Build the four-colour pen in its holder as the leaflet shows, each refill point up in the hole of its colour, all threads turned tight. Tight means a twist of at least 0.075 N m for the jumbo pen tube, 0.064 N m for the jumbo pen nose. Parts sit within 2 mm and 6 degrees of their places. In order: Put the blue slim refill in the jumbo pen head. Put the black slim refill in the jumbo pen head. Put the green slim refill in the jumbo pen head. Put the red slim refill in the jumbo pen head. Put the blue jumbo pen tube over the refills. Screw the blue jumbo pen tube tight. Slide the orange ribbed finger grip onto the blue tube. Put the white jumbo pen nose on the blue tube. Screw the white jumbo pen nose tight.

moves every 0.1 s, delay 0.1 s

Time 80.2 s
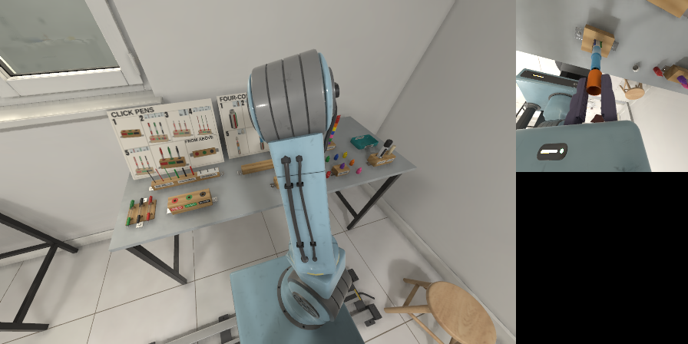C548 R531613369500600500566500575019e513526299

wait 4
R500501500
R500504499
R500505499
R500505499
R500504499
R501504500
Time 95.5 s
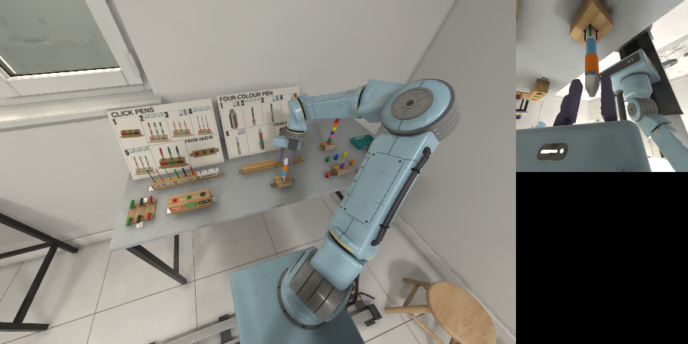C548 R533618366490594467596501473030e578541319

R498499503524483497496
R497499501513491499500
R498500501504497500472
hold
R500500500
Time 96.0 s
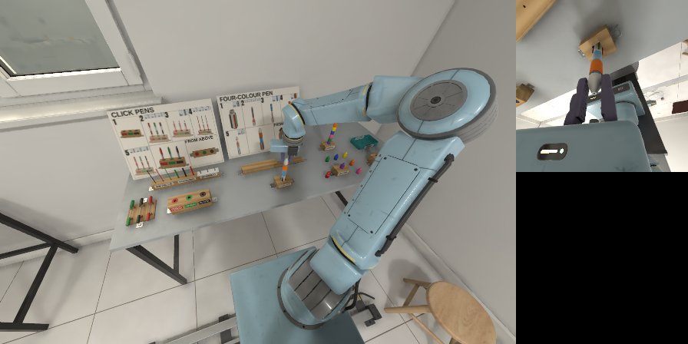C548 R532618368500600500600500499019e576533307

hold
hold
hold
hold
R500500499500513500500
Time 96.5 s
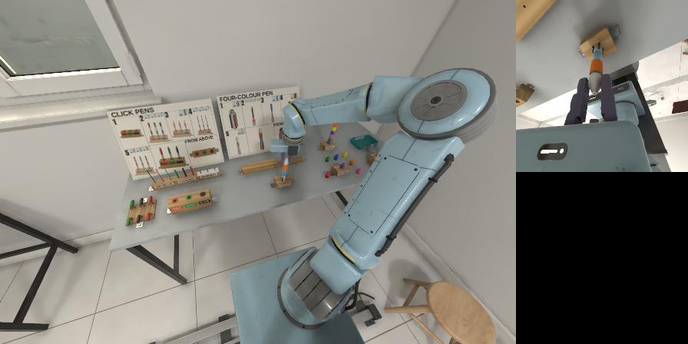C548 R532618367500600500600500498018e576533307

R500501498500528500500
R499501496500542500500
R498501496499551499500
R497501496499555499500
R497501497500555499500
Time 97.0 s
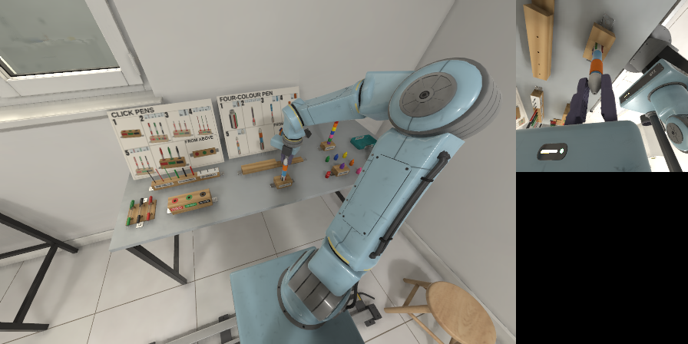C548 R532618366500600500577500436018e569529305

R496501497500556500500
R496501498499554500500e484495497
R496501499499554499500e486496499
R496501500499553499500
R496501501499554499500
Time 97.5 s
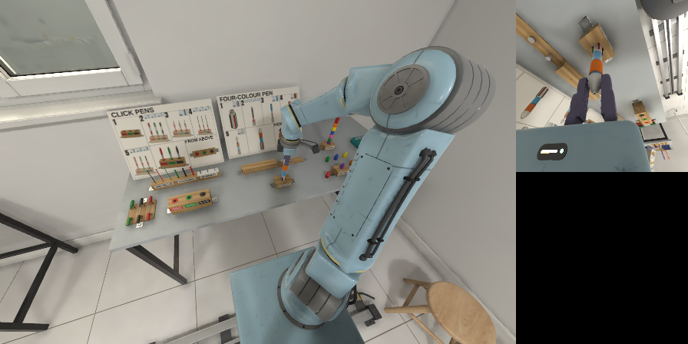C548 R530618365500600500484500401018e558525302

R496501502499554500500
R496501503499554500500
R497501503499553499500
R498501504500554499500
R499501504500554500500e493501503
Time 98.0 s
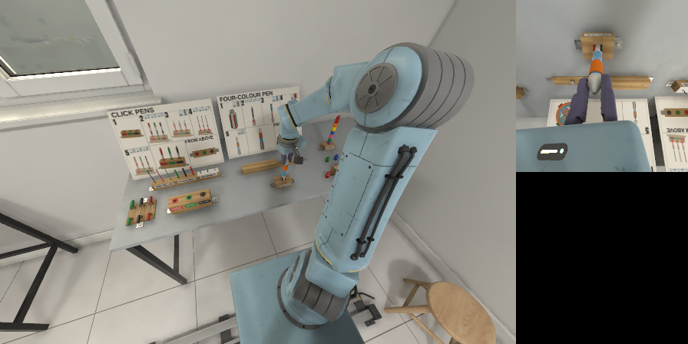C548 R528618366500600500413500451018e550524302

R500501505499553500500e495501504
R501502505499554500500e493501504
R501502504500547499500e493501503
R501501502500533499500
R501501502500522500500
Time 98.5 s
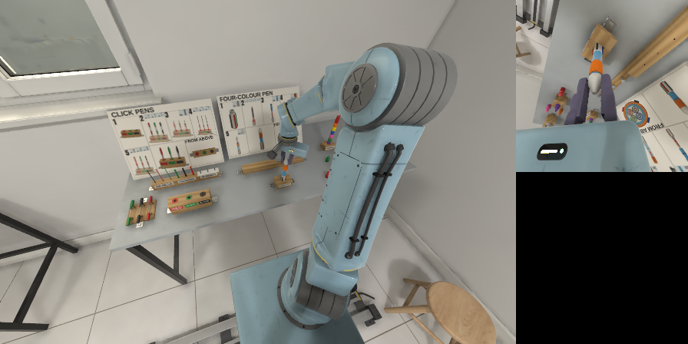C548 R528618369500600500413500550018e546524303

R501501501500518500500
R501501501500518500500
R501501501500518500500
R502502502500521500500
R503502502500534499500
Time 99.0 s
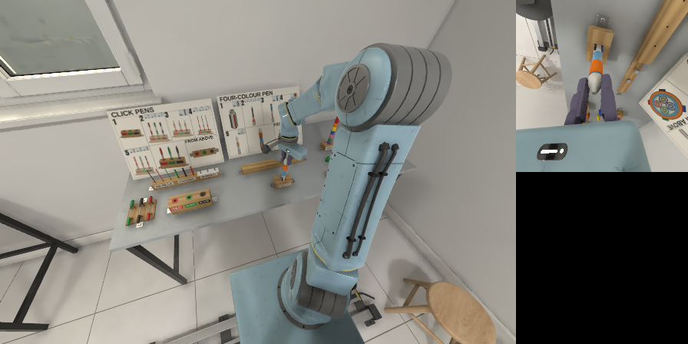C548 R528618369499600500436499577018e545524303

R504502502499546499500
R504502501500552500500
R505502500500553500500
R505501499500554499500e497499499
R504501499500554499500
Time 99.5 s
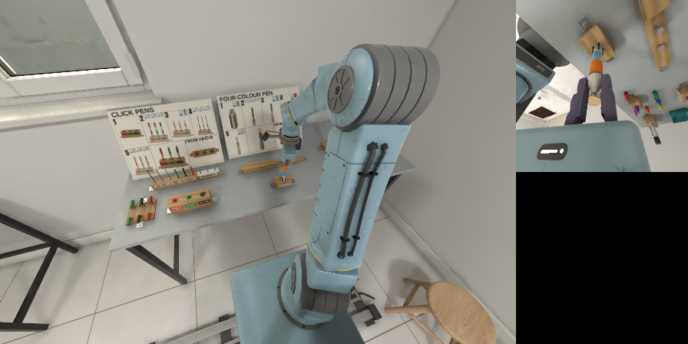C548 R530618370499600500510500600018e541524303

R504502497500554500500
R503502497500553500500
R503501496500552499500
R502501496500552499500
R501501497500542499500
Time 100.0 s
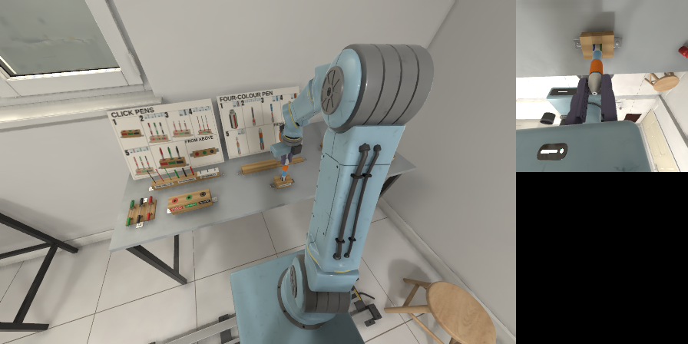C548 R532618368500600500593500537018e538523301

R501501498500525500500
R501501499500512500500
R501501499500508499500
R500501499500507499500
R500501499500507500500
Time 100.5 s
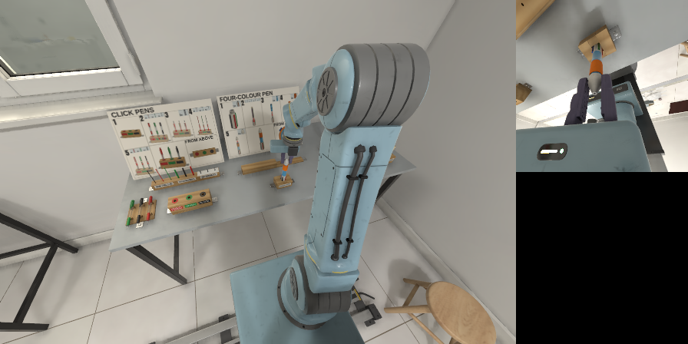C548 R532618367500600500600500499018e537523300

R500501500500505500510
R500501500
hold
hold
R500500500
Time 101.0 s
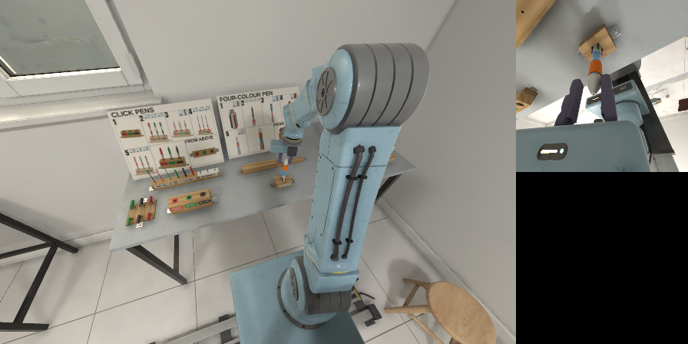C548 R532618367499600500600501493029e536523300

hold
hold
R500500500500498500500
R502500501500488500500
R503500503500476500500
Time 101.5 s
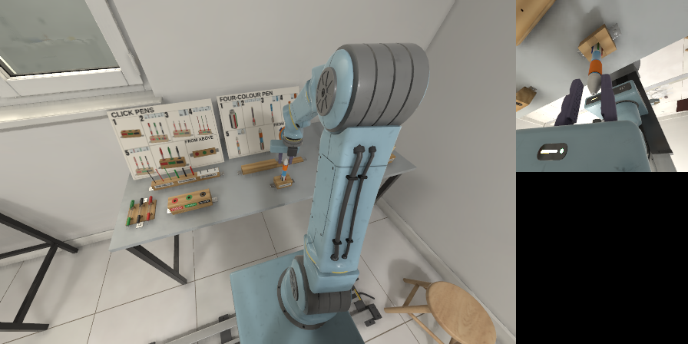C548 R532618367500600500600500497029e536523300

R501500505500463500500e508502504
R499500505500453500500
R498500505500447500500
R496501505500445501500
R495501504499446501500
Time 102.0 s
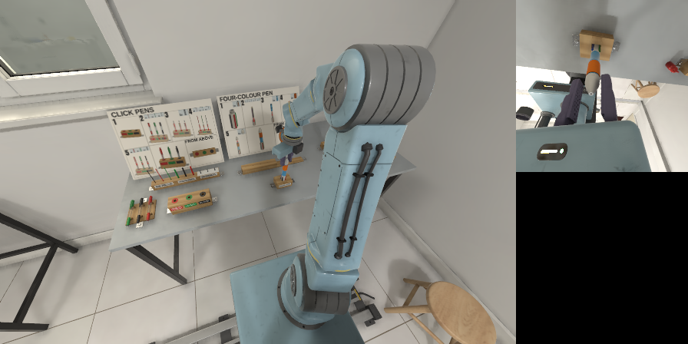C548 R532618370500600500572500570029e539523302

R495500503500445500500
R494500501500445500500
R494500500500444500500
R493500499500446501500e509501502
R494500498500445501500e510501501
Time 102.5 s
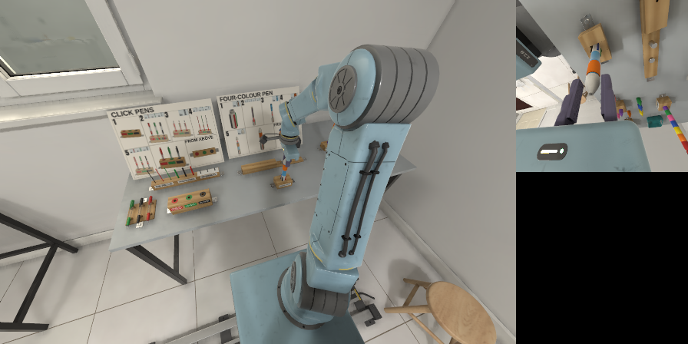C548 R529618371500600500477500597029e542524304

R495500497500445500500e508500500
R495500495500445500500e507500499
R496500494500445500500
R498500495500447500500
R499500495500448501500
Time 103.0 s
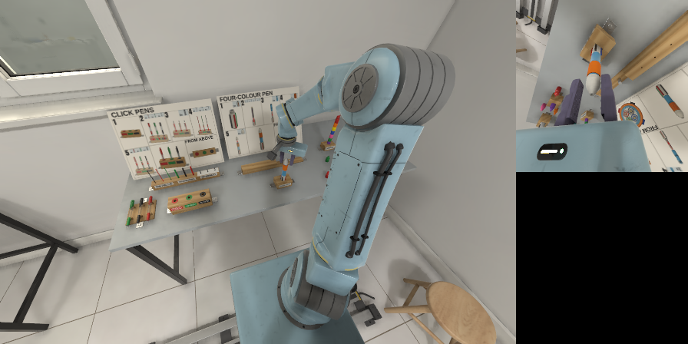C548 R527618368500600500405500531029e547524303

R500500494500447501500
R501500494500447500500
R502499494501447500500
R504500495501448501500e513501496
R505500496500448501500e515502498
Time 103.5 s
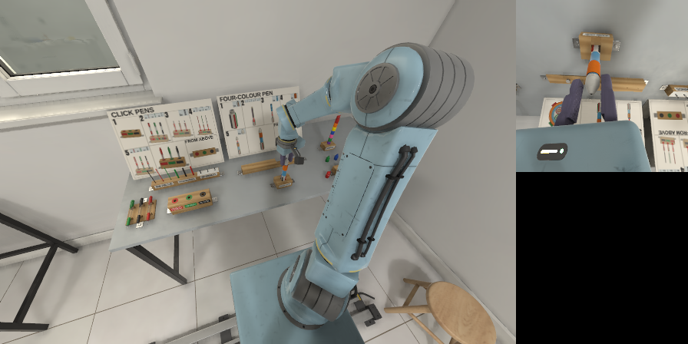C548 R527618365500600500422500437029e551524302

R506500497500448500500e514502499
R505499497500447500500e514502499
R506500498500447501500e516503501
R506500501500447501500e518505502
R506500502501446501500e520506504
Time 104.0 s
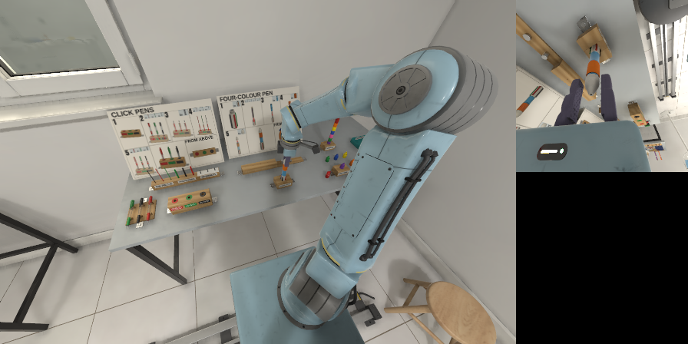C548 R530618364500600499509499400029e559525301

R506500503501445500500e522508505
R505500503500445500500
R504501505500446501500
R502501506500445501500
R501500506500446500500
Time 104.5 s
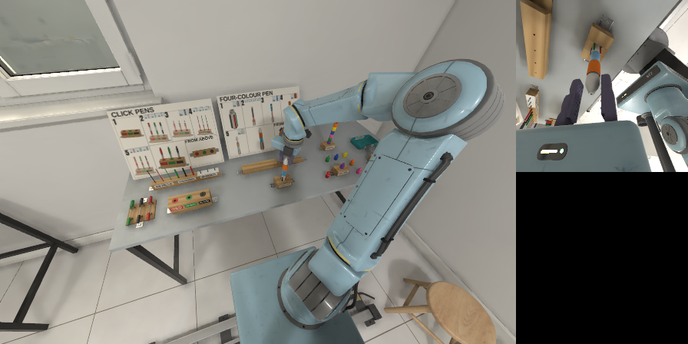C548 R533618366500600500590500456029e570530304

R498500504500459500500
R498500503500472501471
R498500502500485500500
hold
R500500499500500500500
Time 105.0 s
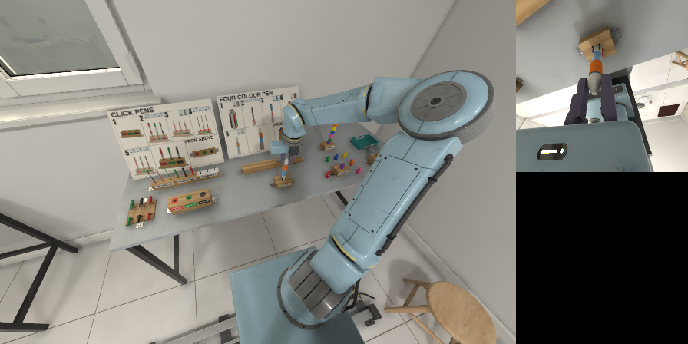C548 R532618368500600500599500512019e577534308

hold
R500500500
hold
hold
hold
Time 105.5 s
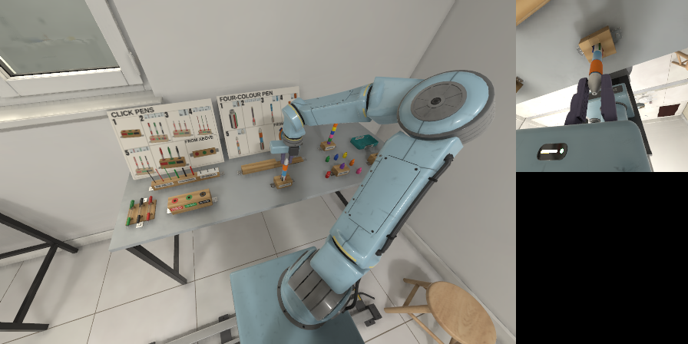C548 R532618368500600500599500511018e577534308

R500500499500513500500
R500500497500528500500
R499501496500541500500
R499501496500550500500
R498500496499555499500e481490493
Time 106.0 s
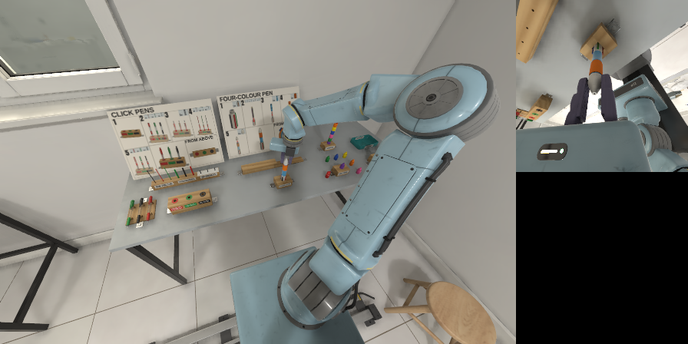C548 R532618367499600500594500465018e573532306

R497501497499555499500
R497501497500554499500
R496501497500554499500
R496501499500554500500
R496501500499555500500
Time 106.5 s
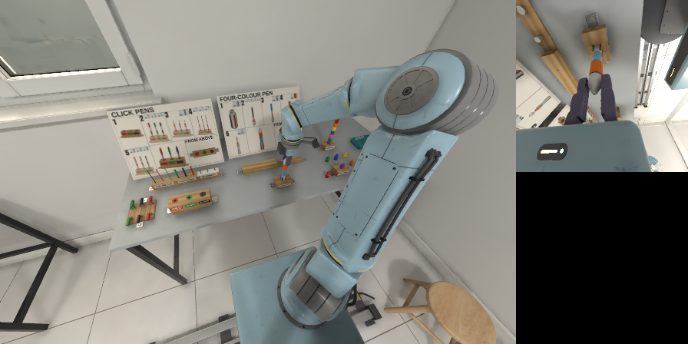C548 R531618365500600500529500404018e562526302

R496501500499555499500
R496501501499554499500e487498501
R496501502499552500500e490499502
R497501503499552500500e490499503
R497501503499548499500
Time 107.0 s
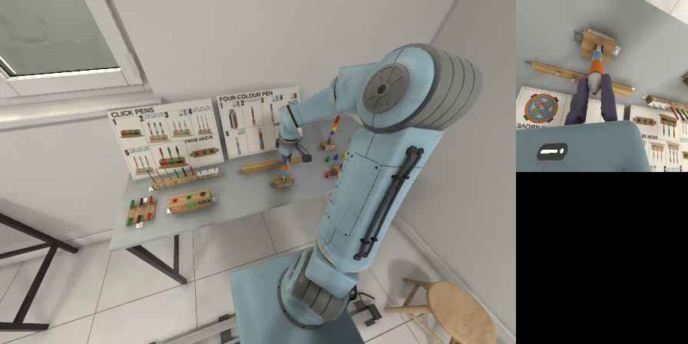C548 R528618366499600500427500431018e553524302

R498501503499535499500
R499501502500524500500
R500501501500518500500
R500501501500517500500
R500501502499517500500
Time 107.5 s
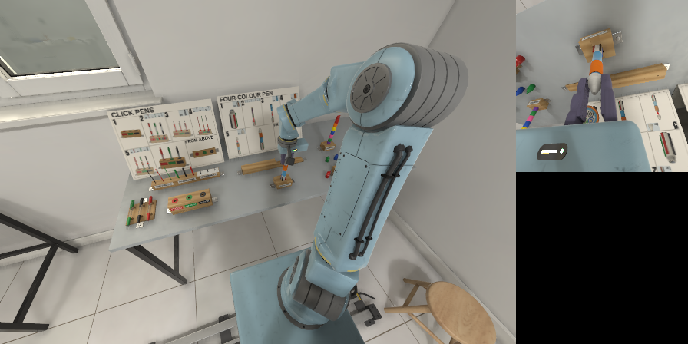C548 R528618367500600500402500480018e549524302

R500501502499518500500
R500502502500529500500
R500502503500544500500
R501502504500552500500e495501503
R502502504499554500500e496501503
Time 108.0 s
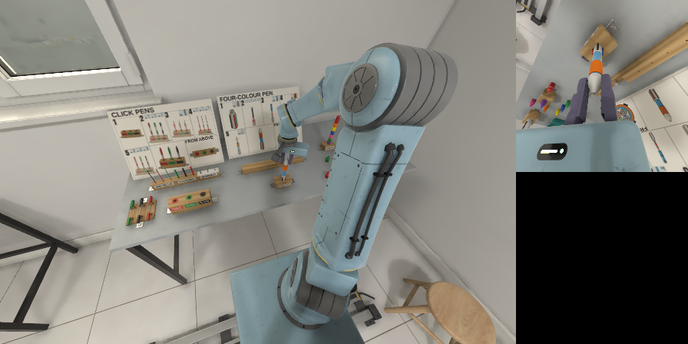C548 R528618368500600500407500538018e547524303

R504502503499554500500e494501503
R504502503500555499500e493501502
R504502502500556499500
R505502501500555500500
R505502500500555500500
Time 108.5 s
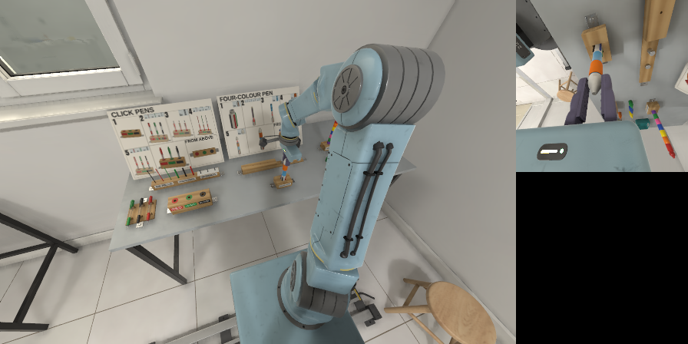C548 R530618370500600500484500599018e543524303

R505502499500555499500
R504502499500554499500
R504502498500553500500
R503502497500553500500
R503502496500553499500e497499498
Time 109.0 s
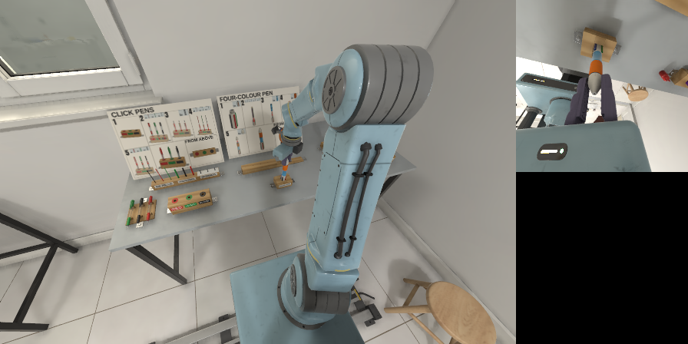C548 R532618369500600500568500573018e539523302

R502502496500551499500
R502502496500543499500
R501502497500530499510
R500502499500517500500
R500502500
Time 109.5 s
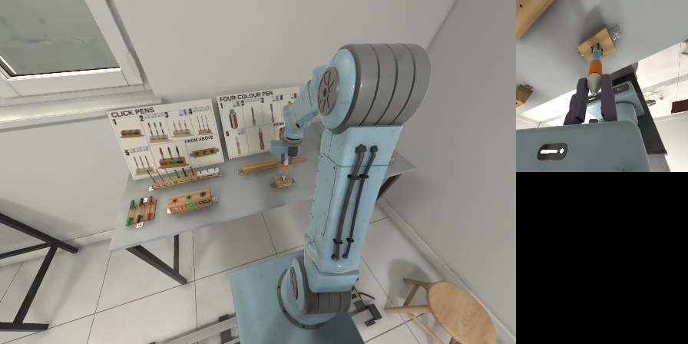C548 R532619367500600500600500499019e537523301

hold
hold
hold
R500500500500498499500
R502500501500488500500
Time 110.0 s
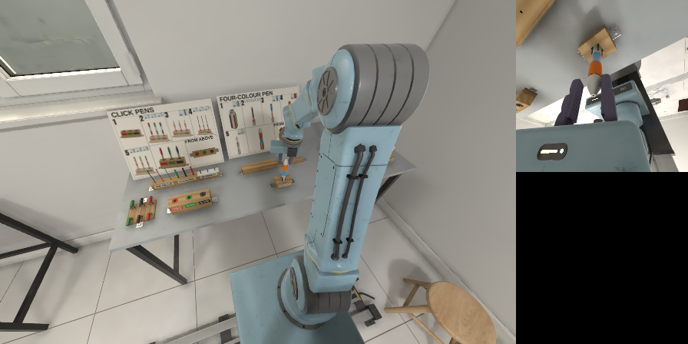C548 R532619367499600500600500494028e537523301

R502500502500475500500
R502500504500462500500
R499500506500452500500
R498500506500448501500
R496500505500448501500
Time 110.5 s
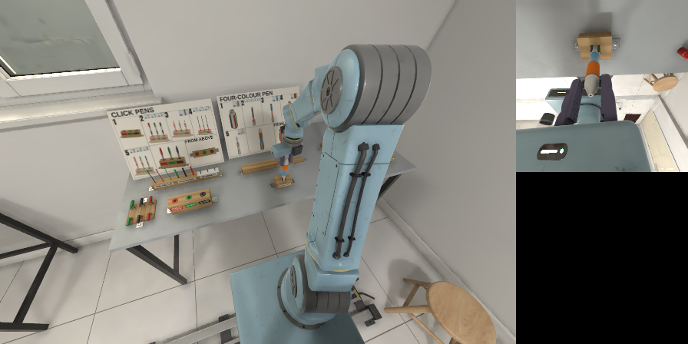C548 R533619369500600500584500554028e538523302

R495500504500446500500
R494500503500445500500e509502504
R494500501500444500500
R494500500500445500500
R493501499499445500500
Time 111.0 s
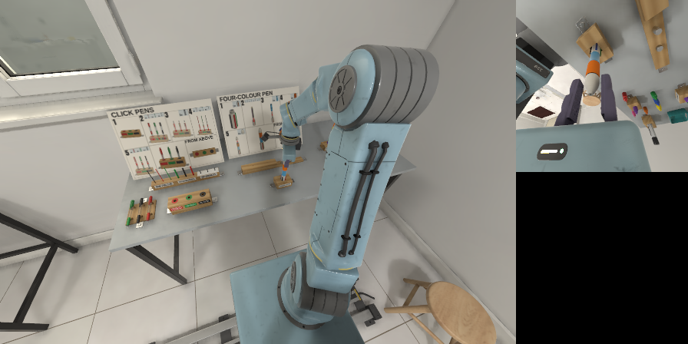C548 R530619371500600500498500600028e542524304

R494501498499445501500
R495500497500445501500
R496499495500444500500
R496500495500445500500
R497500494500446501500e511500498
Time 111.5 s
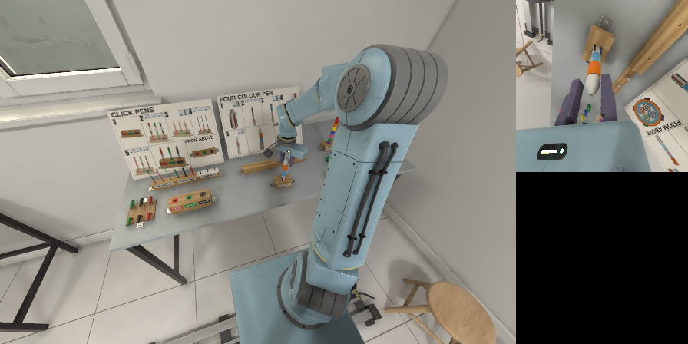C548 R527619369500600500419500559028e545524304

R499500494500447501500
R501500494501448500500
R501500494501447500500
R503499494500447500500
R504500495500447501500
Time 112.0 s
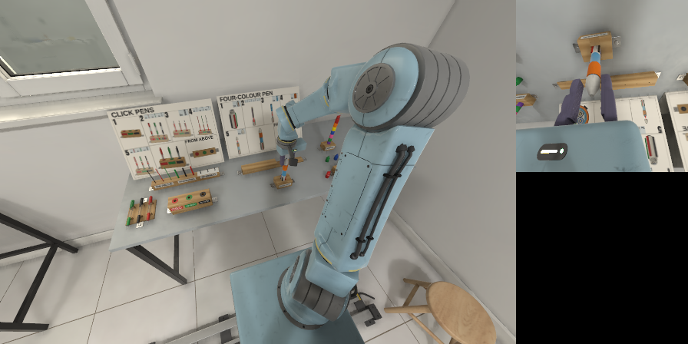C548 R527619366500600500411500454028e550524302

R504500496500447501500e515502498
R505500497500447500500e516503499
R506500498500448500500e515503500
R506500499500447501500e516503501
R506500500500447501500e518504502
